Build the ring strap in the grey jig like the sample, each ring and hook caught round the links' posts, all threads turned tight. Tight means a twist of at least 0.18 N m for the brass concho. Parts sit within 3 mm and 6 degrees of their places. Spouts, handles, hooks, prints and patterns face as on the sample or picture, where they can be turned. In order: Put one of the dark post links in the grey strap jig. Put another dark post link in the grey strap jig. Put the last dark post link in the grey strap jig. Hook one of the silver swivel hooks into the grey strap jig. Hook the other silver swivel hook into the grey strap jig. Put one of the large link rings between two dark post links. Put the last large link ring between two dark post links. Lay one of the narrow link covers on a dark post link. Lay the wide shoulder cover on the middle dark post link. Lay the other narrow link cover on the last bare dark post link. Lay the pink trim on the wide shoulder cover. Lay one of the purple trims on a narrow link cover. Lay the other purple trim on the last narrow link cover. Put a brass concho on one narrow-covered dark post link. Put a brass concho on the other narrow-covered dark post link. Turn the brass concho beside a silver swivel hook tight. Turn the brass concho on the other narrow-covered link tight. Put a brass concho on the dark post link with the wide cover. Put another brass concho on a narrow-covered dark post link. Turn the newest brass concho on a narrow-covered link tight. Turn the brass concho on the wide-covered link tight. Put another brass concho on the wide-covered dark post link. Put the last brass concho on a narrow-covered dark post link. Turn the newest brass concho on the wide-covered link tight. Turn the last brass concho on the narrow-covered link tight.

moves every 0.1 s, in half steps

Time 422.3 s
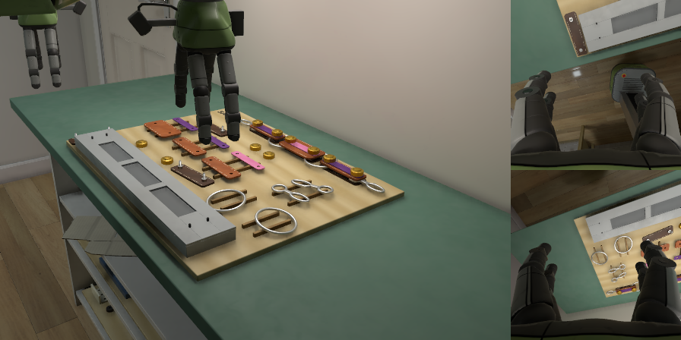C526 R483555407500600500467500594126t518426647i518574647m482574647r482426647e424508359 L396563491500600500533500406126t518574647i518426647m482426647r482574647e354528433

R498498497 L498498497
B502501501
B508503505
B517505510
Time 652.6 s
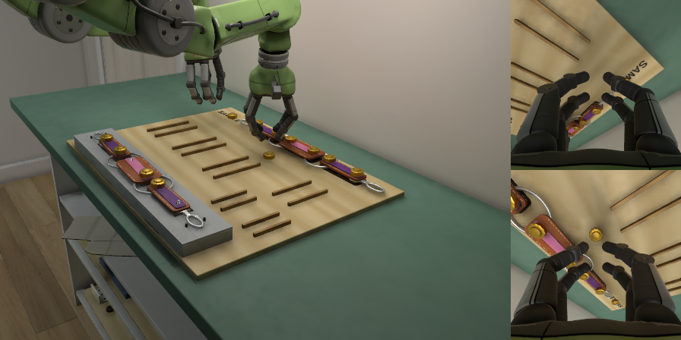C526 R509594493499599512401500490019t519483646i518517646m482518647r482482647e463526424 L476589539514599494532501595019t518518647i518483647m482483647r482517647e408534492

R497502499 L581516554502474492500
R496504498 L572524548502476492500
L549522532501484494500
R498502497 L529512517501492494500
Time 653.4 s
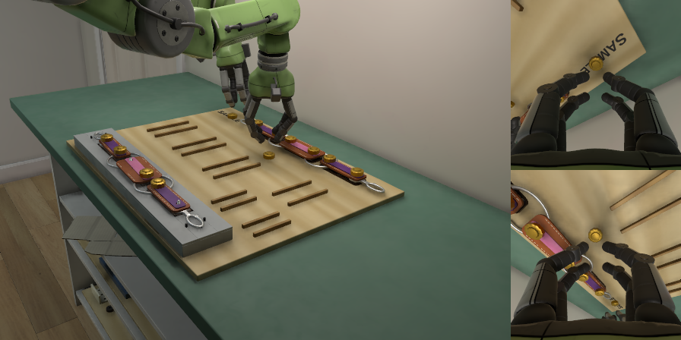C526 R509595493499599512401500490019t519483646i518517646m482518647r482482647e463527424 L492594550521598497515500599019t518518647i518483647m482483647r482517647e420522502

hold
hold
R499498498
hold
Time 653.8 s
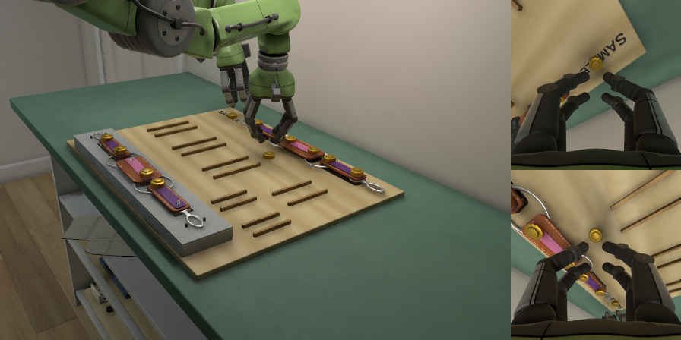C526 R509595493498599512401500490019t519483646i518517646m482518647r482482647e463526424 L492594550521598497515500599019t518518647i518483647m482483647r482517647e420522502

hold
hold
hold
R499498496 L498496497
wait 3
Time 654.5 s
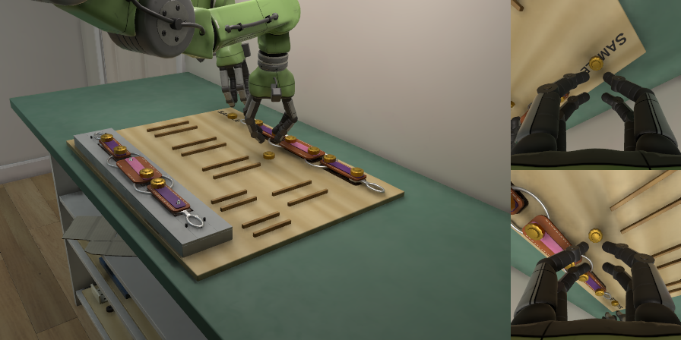C526 R509595493498599512401500490019t519483646i518517646m482518647r482482647e463527424 L492594550521598497515499599019t518518647i518483647m482483647r482517647e420522502

R498500494 L495500496
R498502494 L493504497
R499510491 L493512497
R500518493 L493518497
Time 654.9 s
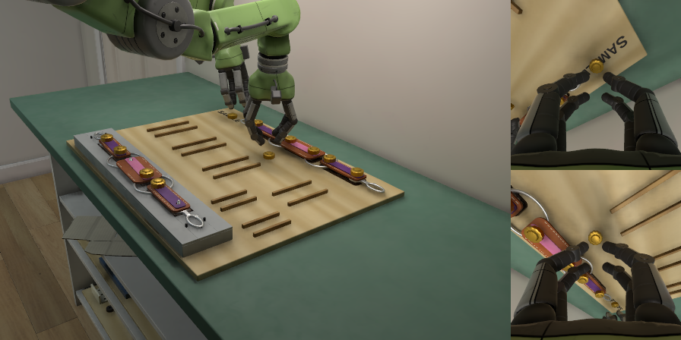C526 R509596492498599512401500490019t519483646i518517646m482518647r482482647e462527423 L491595550521598497515499599019t518518647i518483647m482483647r482517647e420523501

R500524493 L494522499
R499522496 L497522499
R499516498 L499514498500500500500
R499508498 L498508497
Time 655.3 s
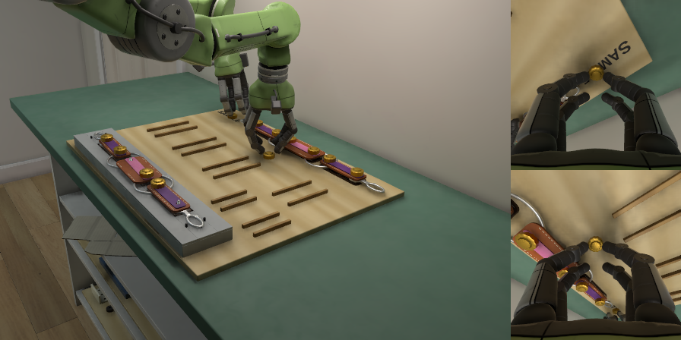C526 R509601492498599512401499490019t519483646i518517646m482518647r482482647e463528423 L491600550520598497515500599019t518518647i518483647m482483647r482517647e420522502

R499502498
R498500497
hold
Rt500502500i500497500m500497500r500503500 L498498497t500496500i500503500m500503500r500497500
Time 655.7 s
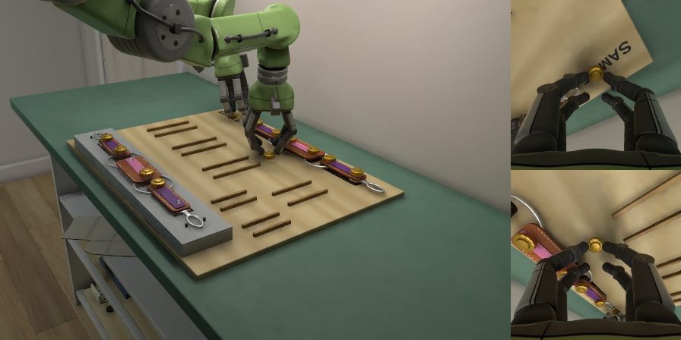C526 R509601492498599512401500490019t519483646i518517646m482518647r482482647e463528423 L491600550520598497515500599019t518518647i518483647m482483647r482517647e420522502

Rt500505500i500495500m500495500r500505500 Lt500494500i500505500m500505500r500494500
Rm500495500r500505500 Lt500494500m500505500
Rt500505500i500495500m500495500r500505500 Lt500494500i500505500m500505500r500494500
Rt500505500i500495500m500495500r500505500 Lt500494500i500501500m500505500r500494500
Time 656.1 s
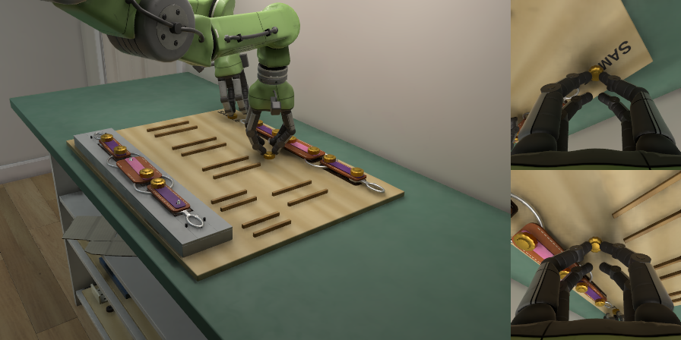C526 R509601492499599512401500490009t519488647i518513647m482512647r482488647e463528423 L491600550521598497515500599009t518511648i518486647m482488647r482511647e420522502

Rt500505500i500494500m500495500r500505500 Lt500499500m500505500r500494500
Rt499500500i500499500m500494500r500505500 Lt500499499m500505500r500494500
Ri500499499m500494500r500506500 Li500501499m500505500
Rt500505498i500493497m500497498r500503498 Lt500493497i500508497m500505497r500494497
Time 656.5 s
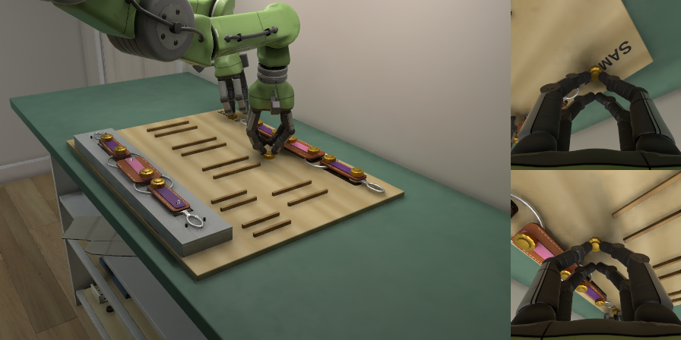C526 R509601492498599512401500490009t518488647i518513647m482507647r482493647e463528423 L491600550520598497515500599009t518511647i518485647m482493647r482506648e421522502

Rt500510496i500487495m500492495r500508495 Lt500490496i500512495m500509495r500491494
Rt500514494i500481492m500486492r500514492
Rt500514494i500479491m500486493r500515493 Lt500489496i500514495m500509496r500490495
Rr500514493 Lt500488495i500515494m500510495r500489495
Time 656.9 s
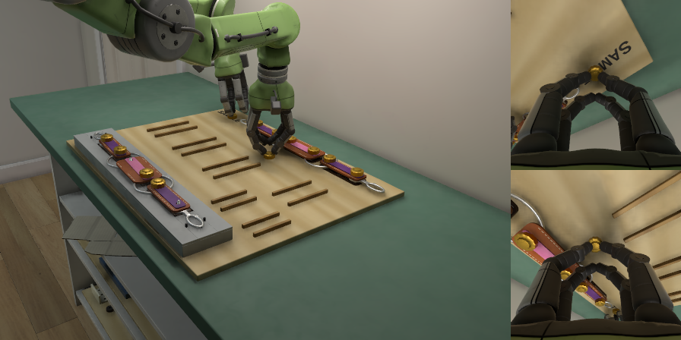C526 R509601492498599512401500490009t518488647i518513647m482505645r482494645e463528423 L491600550520598497515500599009t518510647i518485647m482494646r482505646e421522502

Li500517493m500512494r500488494
Lt500487494i500518492r500487493
Lt500486494i500519492m500514493r500485493
hold
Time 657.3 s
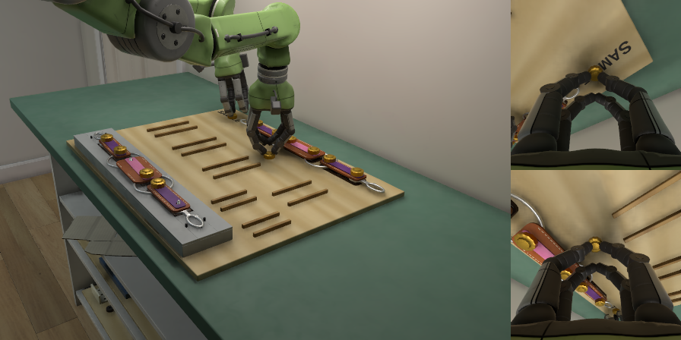C526 R509601492498599512401500490009t518488647i518513647m482505645r482494645e463528423 L491600550520598497515500599008t518510647i518485647m482494645r482505645e421522502

R499500498
R499494498 L498492497
R499486498 L498484497
R499466498 L499462498
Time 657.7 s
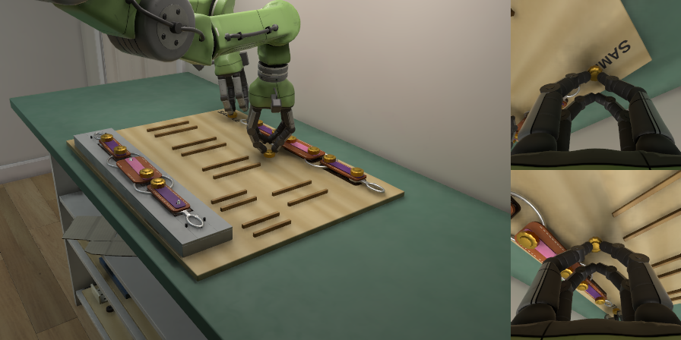C526 R509599492498599512401500490008t518488647i518513648m482505645r482494645e463528423 L491599550521598497515500599008t518509647i518485647m482494645r482505646e420522502

R497446495502498499500 L498446497
R496438491502494499500 L494438492500494500500
R489442481500486500500 L486442480500486500500
R480460463500466500500 L473460458500466500500
